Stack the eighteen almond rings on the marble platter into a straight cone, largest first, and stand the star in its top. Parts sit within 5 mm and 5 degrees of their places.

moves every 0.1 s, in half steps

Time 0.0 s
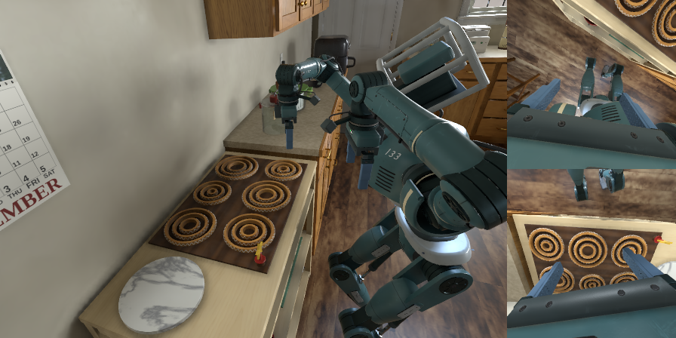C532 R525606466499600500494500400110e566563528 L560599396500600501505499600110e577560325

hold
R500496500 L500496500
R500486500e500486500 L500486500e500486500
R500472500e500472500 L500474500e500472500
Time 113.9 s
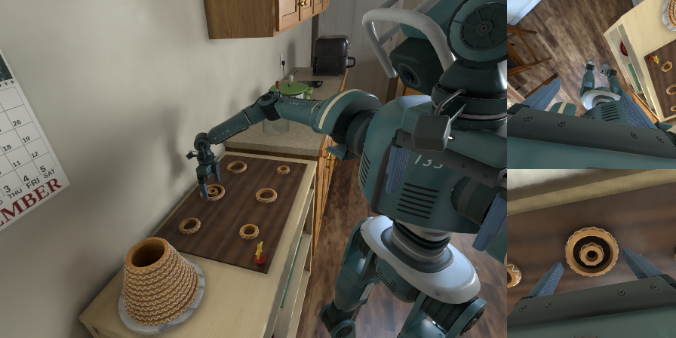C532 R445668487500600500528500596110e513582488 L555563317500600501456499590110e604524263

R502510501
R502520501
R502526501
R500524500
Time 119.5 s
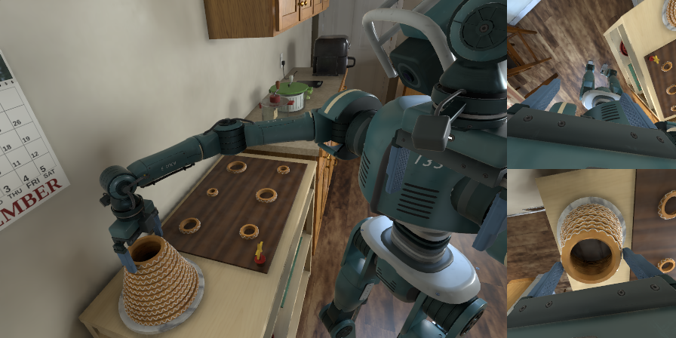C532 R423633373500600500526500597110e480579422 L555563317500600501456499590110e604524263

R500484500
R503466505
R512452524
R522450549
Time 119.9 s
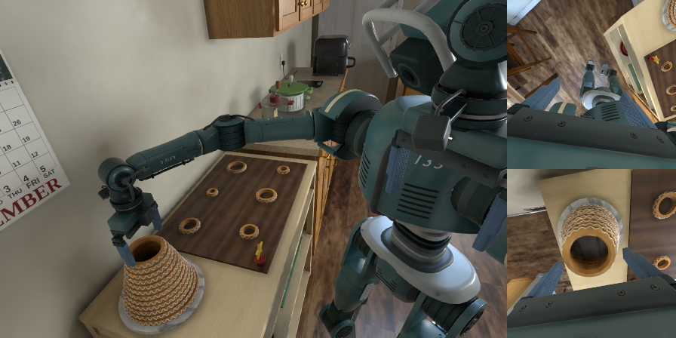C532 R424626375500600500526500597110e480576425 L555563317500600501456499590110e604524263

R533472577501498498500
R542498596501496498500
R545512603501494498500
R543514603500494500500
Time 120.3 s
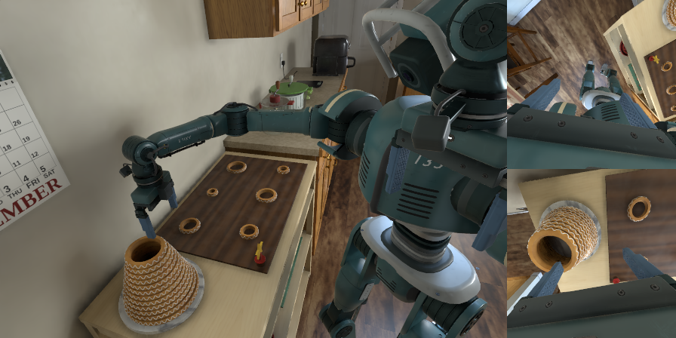C532 R432624394500600500523500597110e484576448 L555563317500600501456499590110e604524263

R543520603500494500500
R540524604501494498500
R538528604501494498500
R536528603501494498500
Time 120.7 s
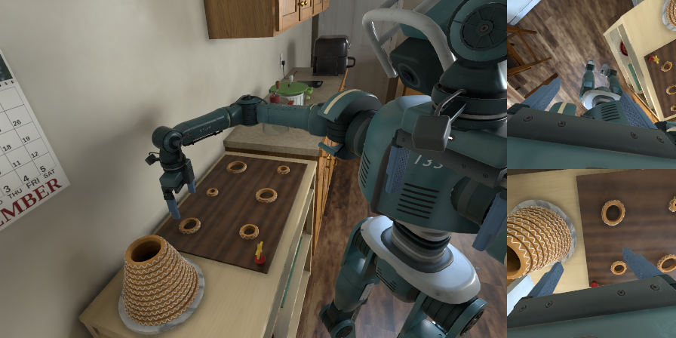C532 R441629416500600500519500598110e495578469 L555563317500600501456499590110e604524263

R535528603501492498500
R533528602498492499500
R534528604500494500500
R532528604500494500500
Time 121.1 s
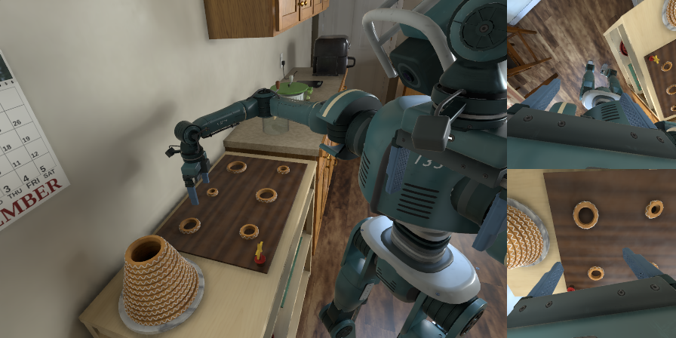C532 R449635439500600500514500599110e509578484 L555563317500600501456499590110e604524263

R530528603500492500500
R528528605501492498500
R528528605501492498500
R525528606500492500500
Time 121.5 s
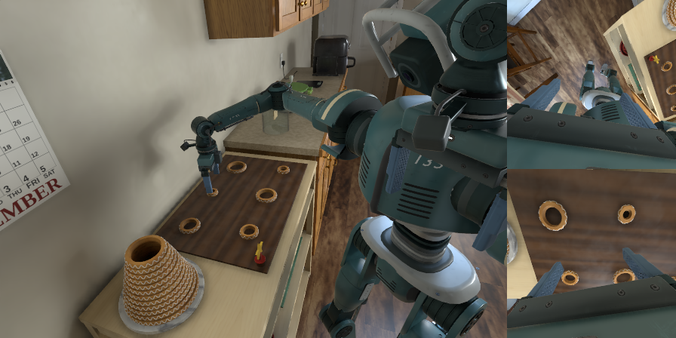C532 R455641461500600500508500600110e522575493 L555563317500600501456499590110e604524263

R525528606500494500500
R523528606500494500500
R523528606500492500500
R521526607502492501500
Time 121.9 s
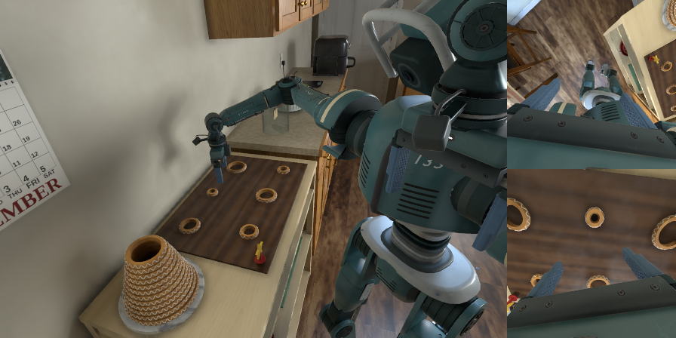C532 R460647485500600500502500600110e532572497 L555563317500600501456499590110e604524263

R519526607502494501500e523498508
R519528607500494500500e513504506
R516528608500494500500
R515528607
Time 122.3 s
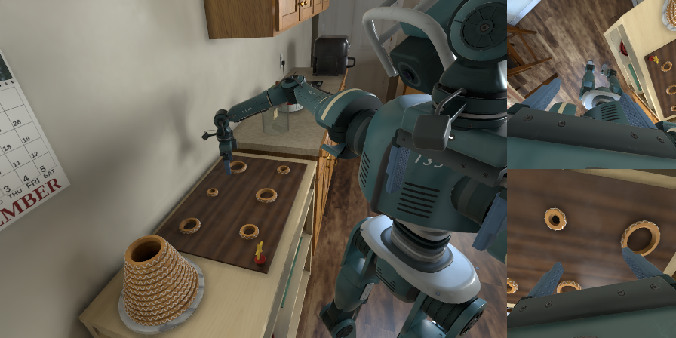C532 R465653508500600500498500600110e534572498 L555563317500600501456499590110e604524262

R515528607502496501500
R513528605500494500500
R510536592
R506542576
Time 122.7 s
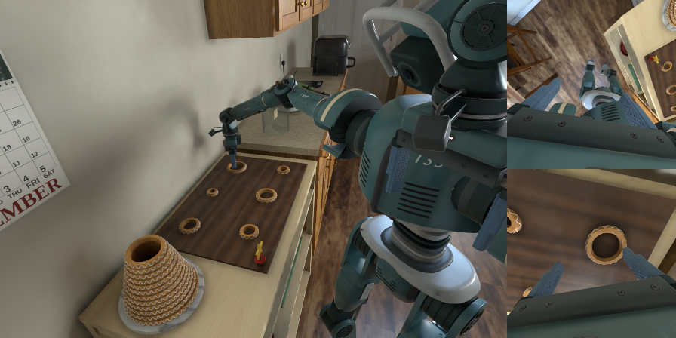C532 R468660530501600499495501600110e527576495 L555563317500600501456499590110e604524262

R502538546502498501500
R499530518
R501520504
R500510500
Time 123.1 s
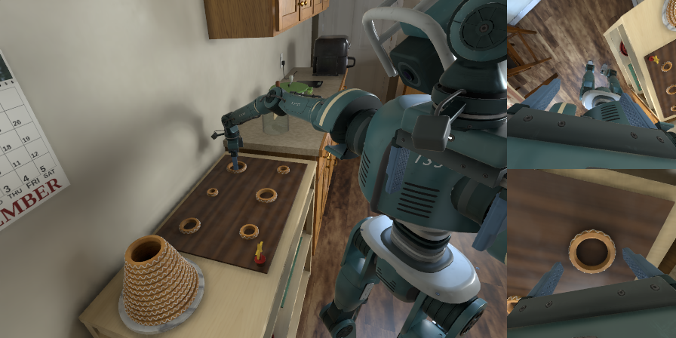C532 R468667536501600500494500600110e519580491 L555563317500600501456499590110e604524262

hold
hold
hold
R502508501
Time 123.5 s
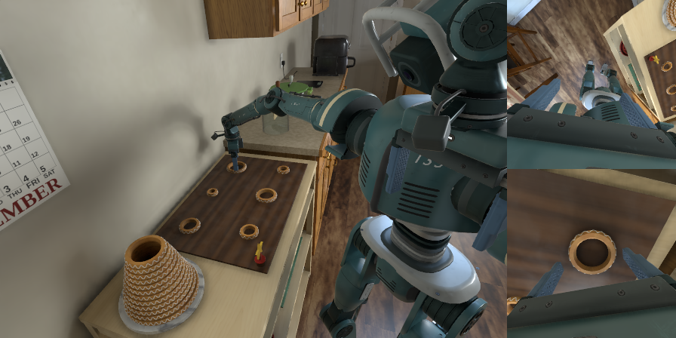C532 R468668536500600500494500600110e519580491 L555563317500600501456499590110e604524262

R503516503501500502500
R503520503
R502520501
R500518500
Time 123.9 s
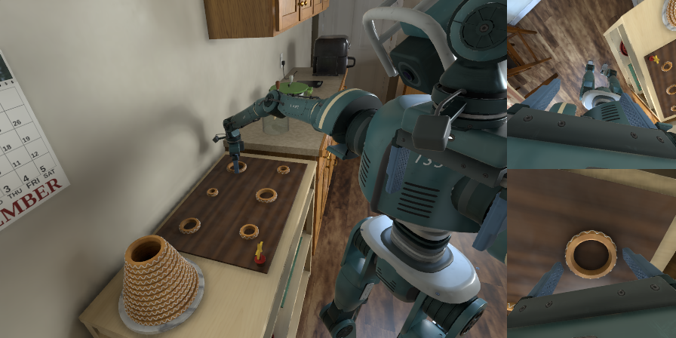C532 R468672536500600501494499600110e518582490 L555563317500600501456499590110e604524262

R501514498
R500510500
hold
R500502500
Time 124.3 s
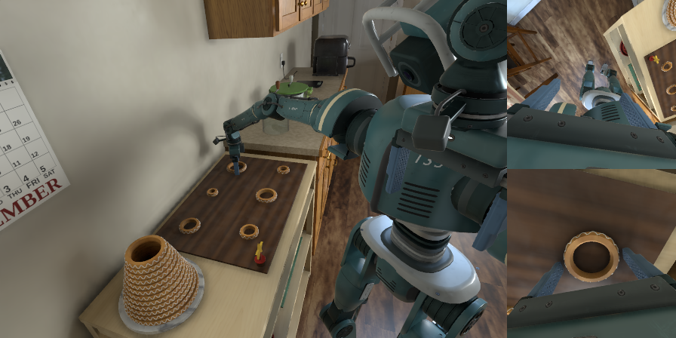C532 R468674536500600501494499600110e516584489 L555563317500600501456499590110e604524262

R500500500
R500500500500500500479
hold
hold
hold
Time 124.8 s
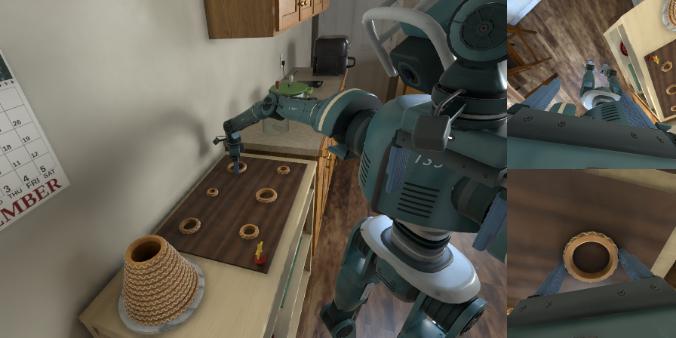C532 R468674536500600501494499600094e516584489 L555563317500600501456499590110e604524262

hold
hold
hold
hold
R500484500
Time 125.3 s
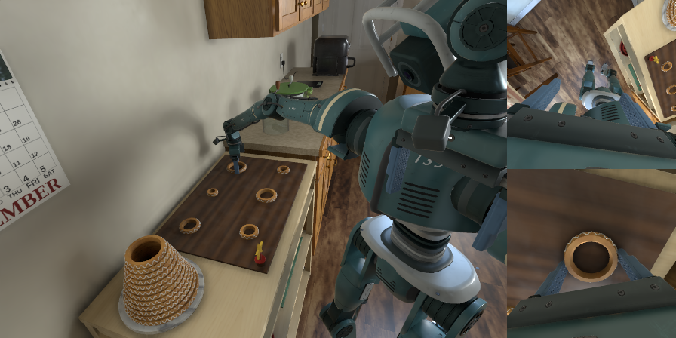C532 R469674536500600501494499600092e516584489 L555563317500600501456499590110e604524262

R499466496
R495452474498500499500
R489446449
R480452426
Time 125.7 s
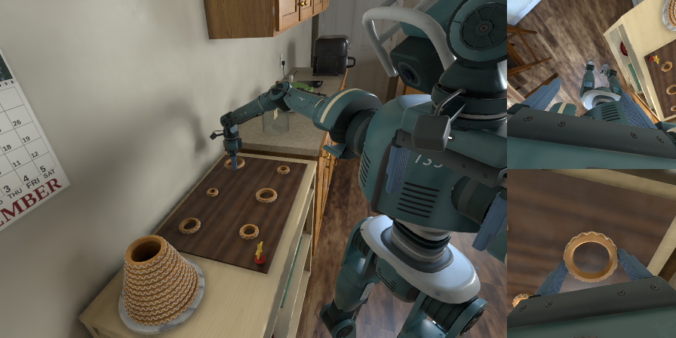C532 R467663529500600500494500600092e524577494 L555563317500600501456499590110e604524262

R474462410
R471468399
R472470397e511498507
R472470397e500502500
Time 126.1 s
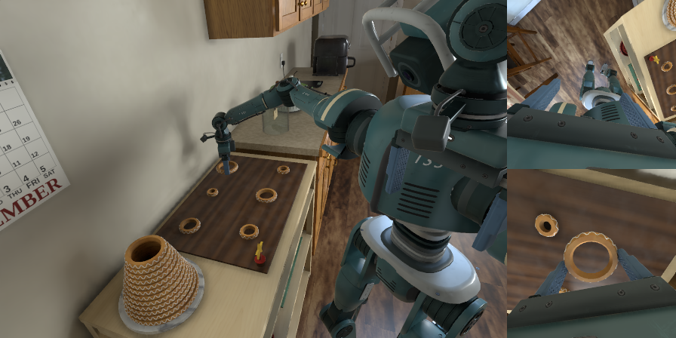C532 R460656507500600500494500600092e530574497 L555563317500600501456499590110e604524263

R472470397e492504498
R472472397
R474472398501502498500
R472470397
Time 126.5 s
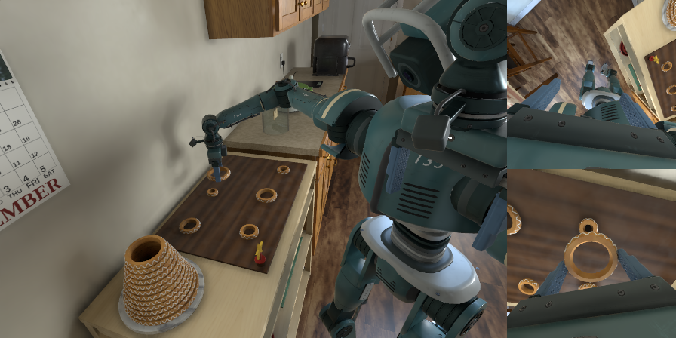C532 R454649485500600501495499600092e527575496 L555563317500600501456499590110e604524263

R472470397
R472470397
R472470397
R472470397
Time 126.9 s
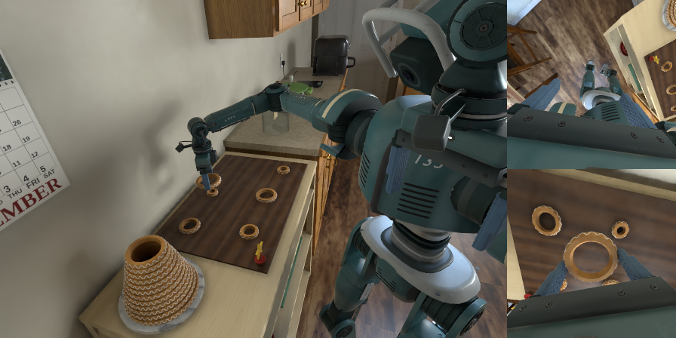C532 R448643463500600501495499600092e518576491 L555563317500600501456499590110e604524263

R474470398498502499500
R473470400e446500463
R472470397e444494456
R470470397
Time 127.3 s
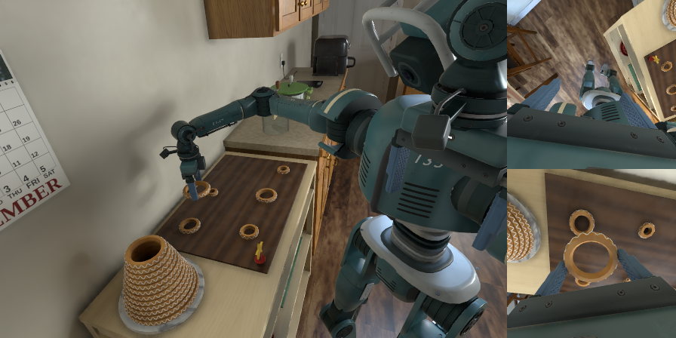C532 R442636440500600500496500600092e507577483 L555563317500600501456499590110e604524263

R471472399
R473470400
R474468398
R472470397499502502500
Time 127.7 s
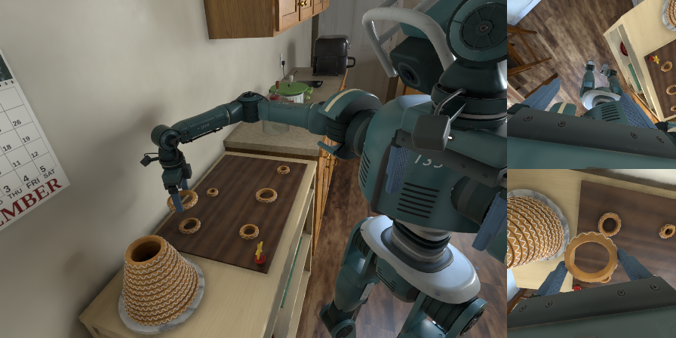C532 R436629418500600500496500600092e494576469 L555563317500600501456499590110e604524263

R472472397
R472472397
R470476397
R470484395
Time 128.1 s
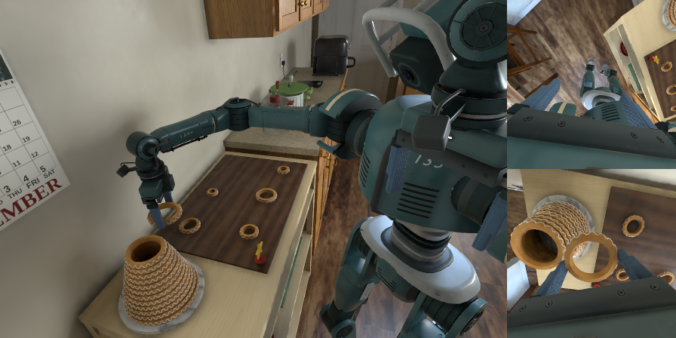C532 R430624396500600500497500600092e485574450 L555563317500600501456499590110e604524263

R472490395
R473496401
R474500410
R484510438
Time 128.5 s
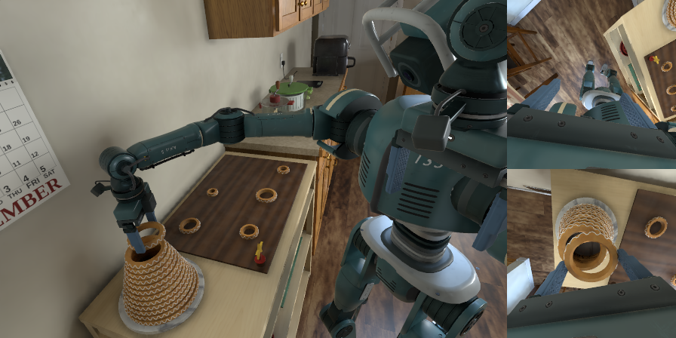C532 R424623375500600500497500600092e480573427 L555563317500600501456499590110e604524263

R490518468
R496518491
R499510498
hold
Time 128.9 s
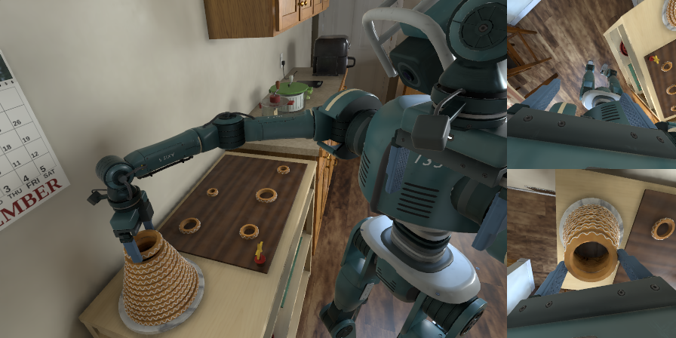C532 R423626373500600500497500600092e480575422 L555563317500600501456499590110e604524263

hold
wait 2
R501506502
R502512501501502498500
R500514500
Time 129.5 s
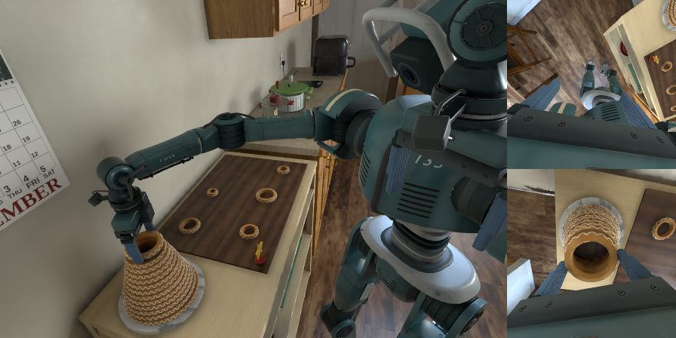C532 R423628373500600500497500600092e480575422 L555563317500600501456499590110e604524263

R500510500500500500512
hold
hold
hold
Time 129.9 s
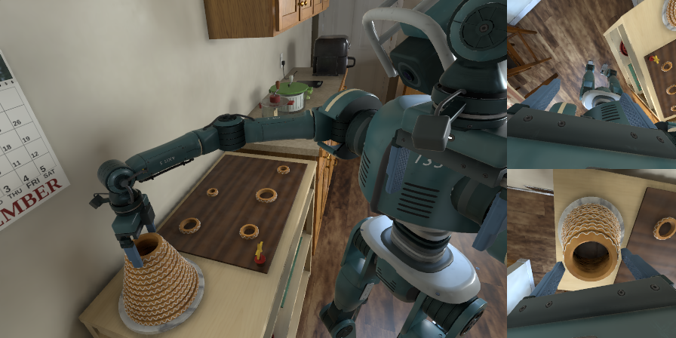C532 R423629373500600500497500600104e480576422 L555563317500600501456499590110e604524263

hold
hold
R500482500
R501464502
R515454521
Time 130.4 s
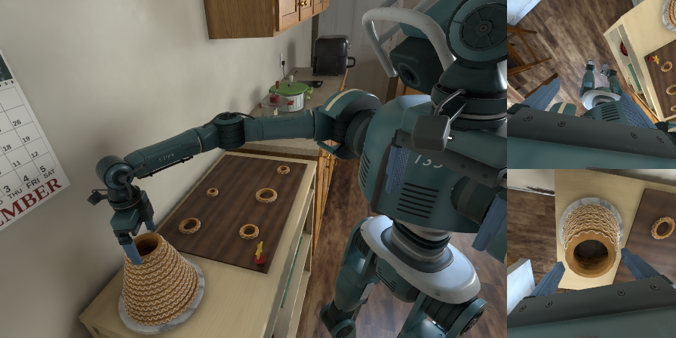C532 R424625373500600500497500600104e480574422 L555563317500600501456499590110e604524263

R534456544500498500496
R550476569500496500500
R563502583500494500500
R567522589501494498500e532506620
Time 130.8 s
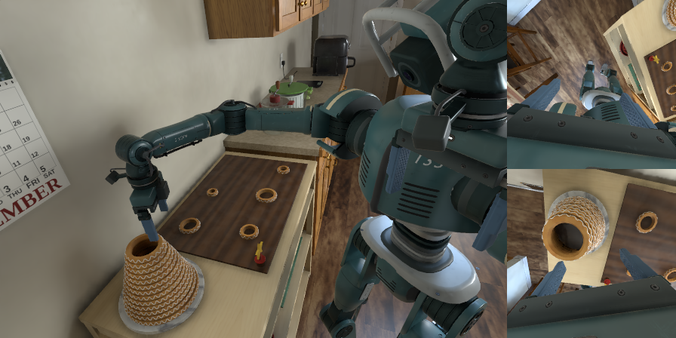C532 R433620386499600500495500600100e483573443 L555563317500600501456499590110e604524262

R565528588501492498500
R566534586501492498500
R566540584501492498500
R564540586501492498500
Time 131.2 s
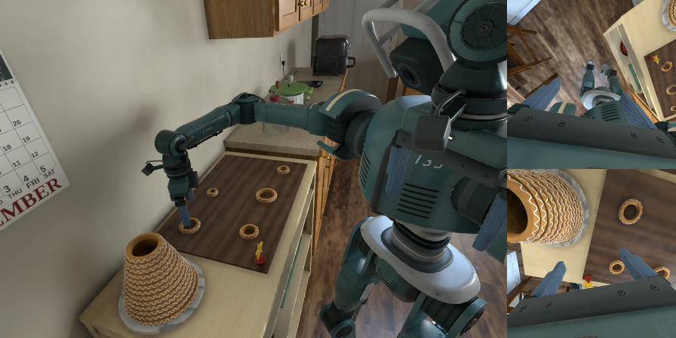C532 R448627405500600500489500599100e492575466 L555563317500600501456499590110e604524263

R564540586501492498500
R564540584501490498500
R564540584500490500500
R564540586500492500500
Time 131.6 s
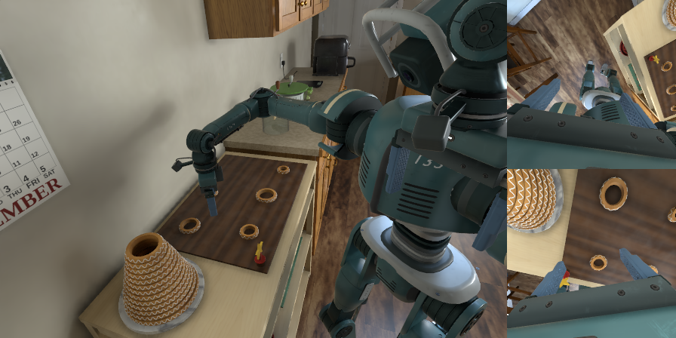C532 R462636423500600500482500598100e507577483 L555563317500600501456499590110e604524263

R563538583501492498500
R563538583501490498500
R563538583500490500500
R564538584500492500500
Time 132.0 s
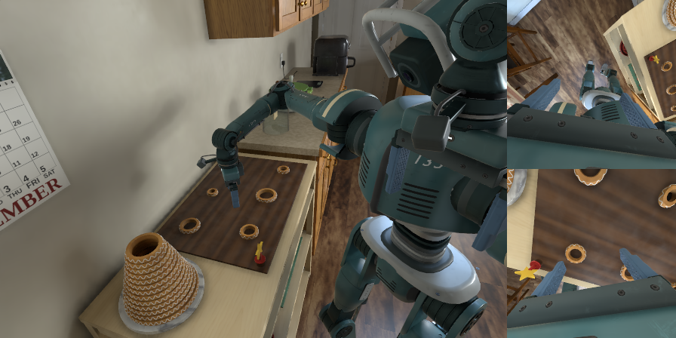C532 R475644441500600500475500597100e526575495 L555563317500600501456499590110e604524263

R564538584500492500500
R562538585501492498500e588482526
R562538585500494500500e588484518
R563540583500494500500e586480513
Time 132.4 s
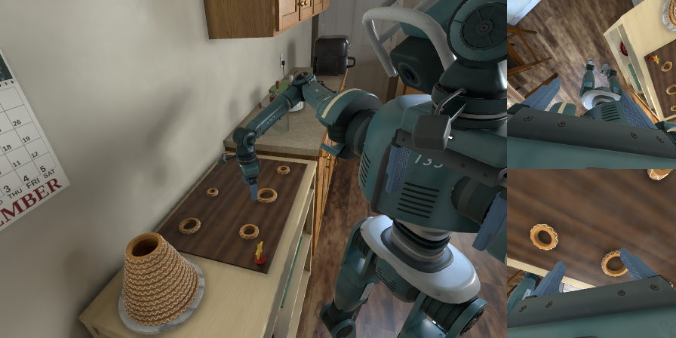C532 R489653460500600500470500595100e546571501 L555563317500600501456499590110e604524263

R563540581500494500500e579476507
R553544572500496500500e558484501
R544548560
R526542534
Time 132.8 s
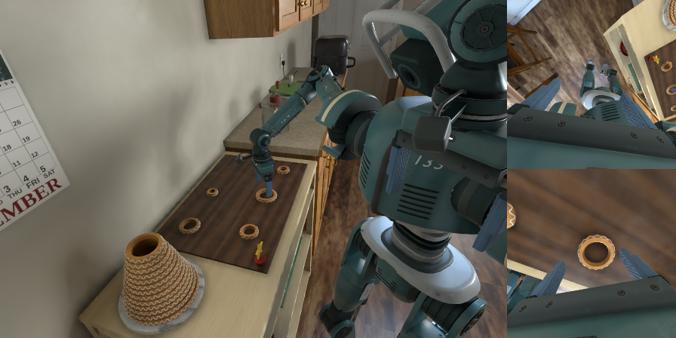C532 R501663475500600500467500594100e559567501 L555563317500600501456499590110e604525263

R509532513
R499522502500498500500
R500510500
hold
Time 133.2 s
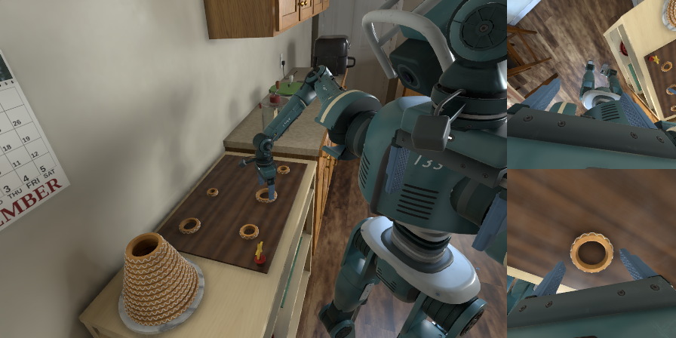C532 R502668477500600500466500594100e557567502 L555563317500600501456499590110e604525263

hold
hold
R500508500e484490500 Le499488496
R501516502e479490501
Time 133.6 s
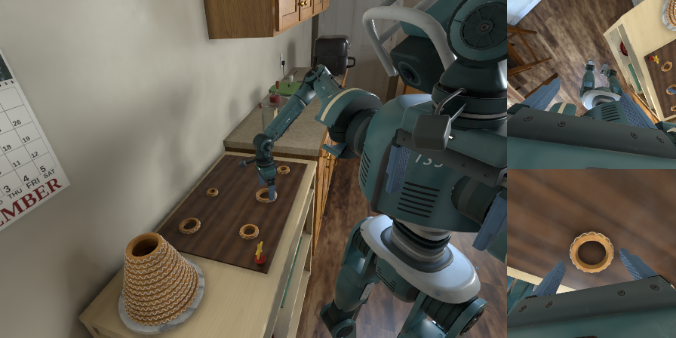C532 R502669477500600500466500594100e556567502 L555562317500600501456499590110e604524262

R501520502e484500500
R500522500
R500518500
R500512500
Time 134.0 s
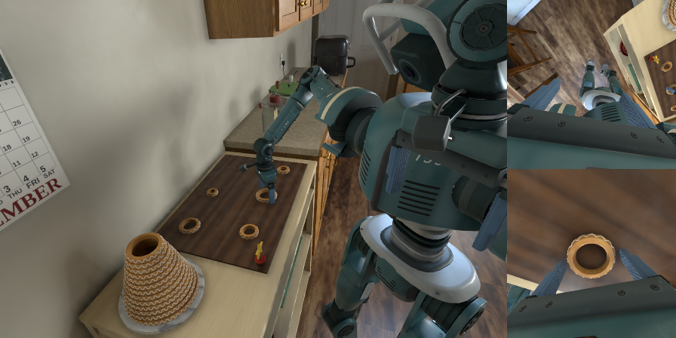C532 R502673477500600500466500594100e553567501 L555563317500600501456499590110e604523262

R500508500
R500506500
hold
hold
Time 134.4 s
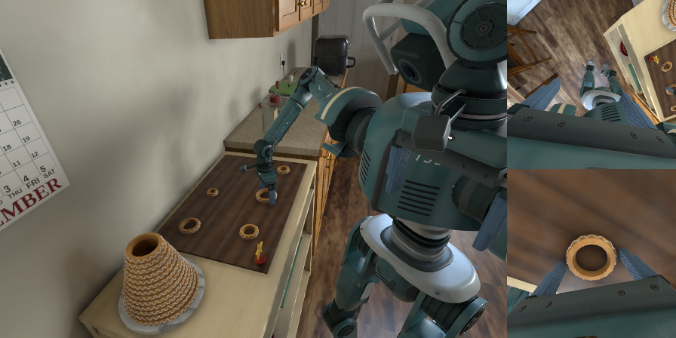C532 R502674477500600500466500594100e552567501 L555563317500600501456499590110e604523262

R500500500500502500479
hold
hold
hold
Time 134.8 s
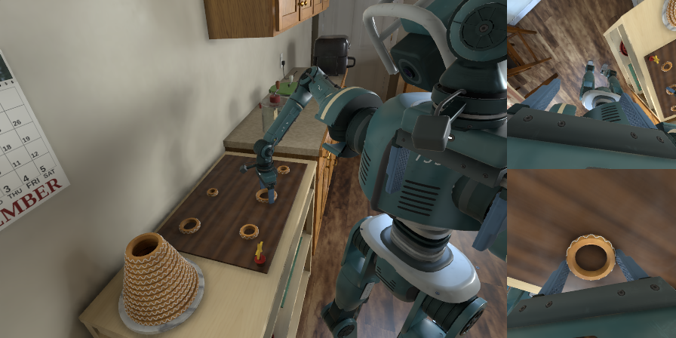C532 R502674477500600500467500594083e552567501 L555563317500600501456499590110e604523262

hold
hold
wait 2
R500484500
R497464497
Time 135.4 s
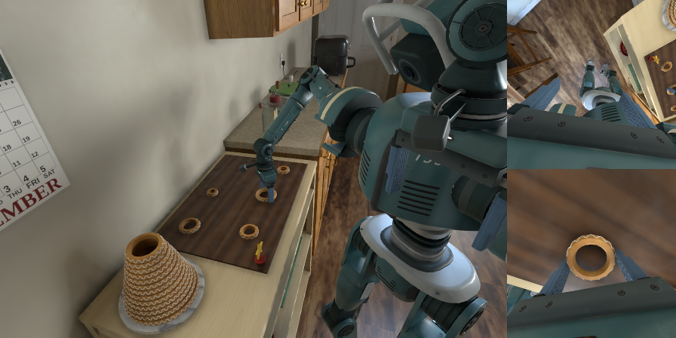C532 R502672477500600500467500594082e552567501 L555563317500600501456499590110e604523262

R485446477
R468436456e502502501
R451442435e469518498
R442452422
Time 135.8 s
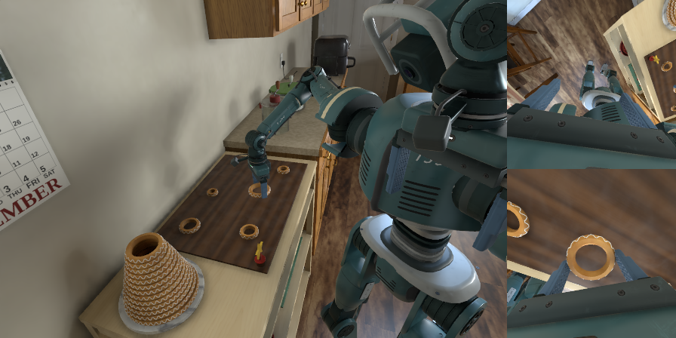C532 R494659466500600500467500594082e552567501 L555563317500600501456499590110e604523262

R437458419
R437460419
R439458417
R439458417
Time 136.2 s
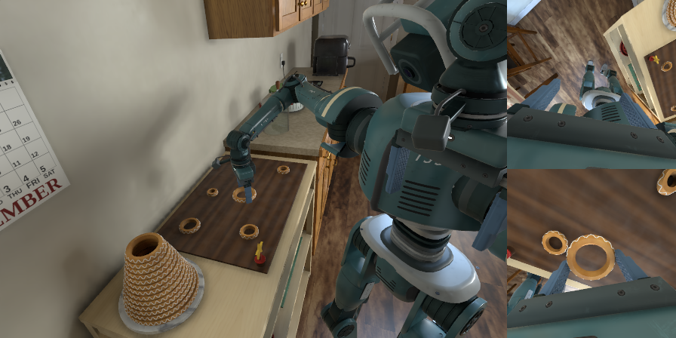C532 R481650449500600500467500594082e535572499 L555563317500600501456499590110e604523262

R437458419
R437458419
R439460419
R439458417500500500500
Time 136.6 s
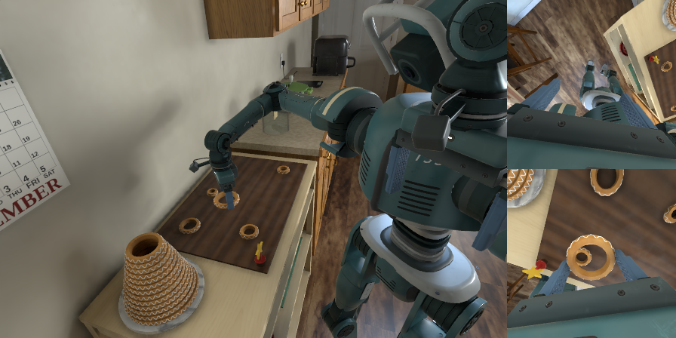C532 R468641431500600500467500594082e517575490 L555563317500600501456499590110e604523262

R439458417
R437458419e422496435
R437458419
R437458419
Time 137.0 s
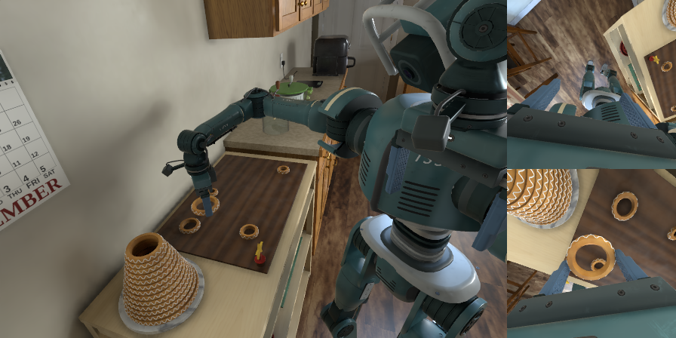C532 R454631413501600500467500594082e500575476 L555563317500600501456499590110e604523262

R439460419
R439458417
R439460417
R437464417
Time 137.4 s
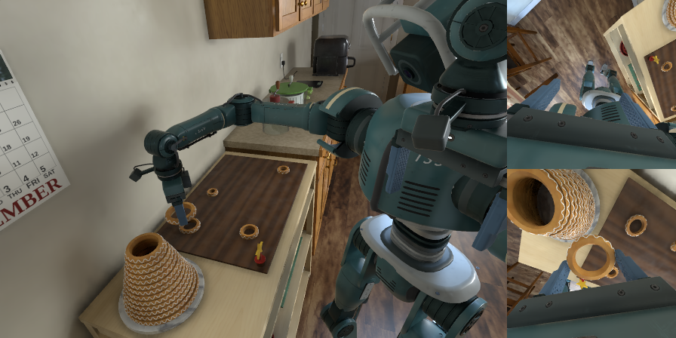C532 R441623396501600500467500594082e488573457 L555563317500600501456499590110e604523262

R436474416
R434486414499502502500
R437496419
R445502429
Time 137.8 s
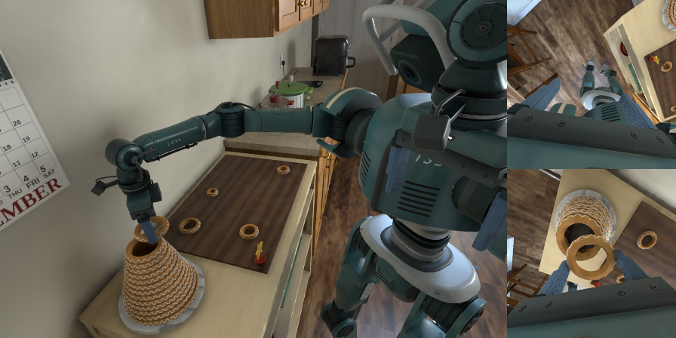C532 R427620377501600500468500595082e481571433 L555563317500600501456499590110e604523262

R463512453
R481520478
R493518496
R498510501
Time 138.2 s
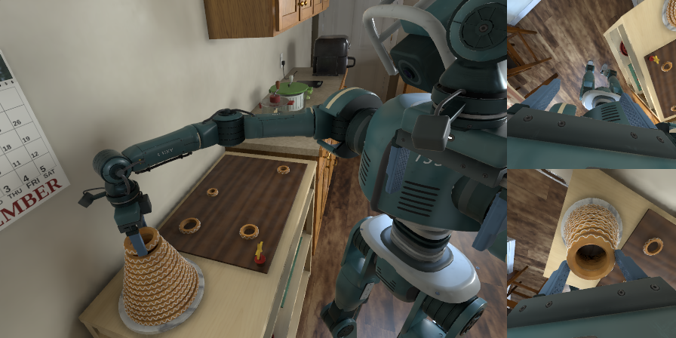C532 R424623373500600500468500595082e480572422 L555563317500600501456499590110e604523262

hold
hold
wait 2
R500506500
R500512500
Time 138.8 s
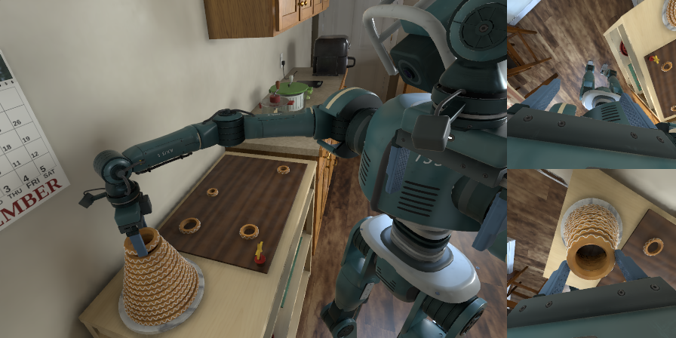C532 R424623373500600500468500595082e480573422 L555563317500600501456499590110e604523262

R500514500
R500510500500500500512
hold
hold
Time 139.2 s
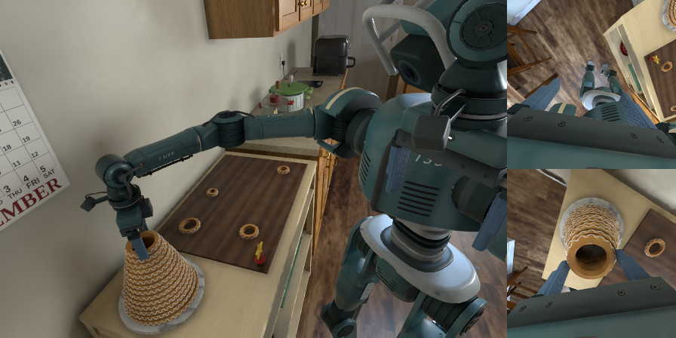C532 R423625373500600500468500595091e480574422 L555563317500600501456499590110e604523262

hold
hold
hold
R500484500
R499468504
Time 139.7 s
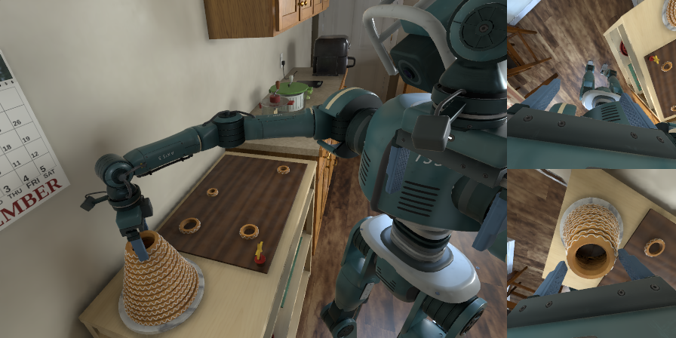C532 R423624373500600500468500595094e480573422 L555563317500600501456499590110e604523262

R502454523500498500500
R505452549500496500496
R508474579500492500500
R509502598500488500500
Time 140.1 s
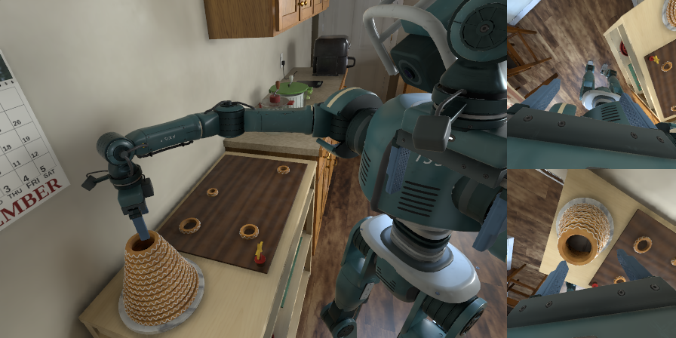C532 R425616383500600500465500594090e481570432 L555563317500600501456499590110e604523262

R509524604501486498500
R509536598501484498500
R510554588500486500500
R510570579500488500500e522522564
